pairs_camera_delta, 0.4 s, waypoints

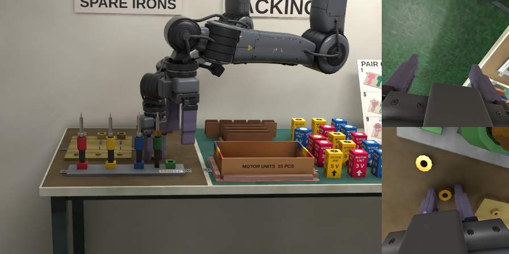R -108 83 1599, -3 96 27, -86 12 -50, 33. L -23 10 1159, -3 96 27, -33 -26 91, 94. Base. Camera 528, 3 -96 -27

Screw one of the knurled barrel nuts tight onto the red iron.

R: position x=+1 y=+0 z=+0 rotation rx=+0.0 ry=-0.3 rz=-0.1 grip=-7 | L: position x=+0 y=+0 z=+0
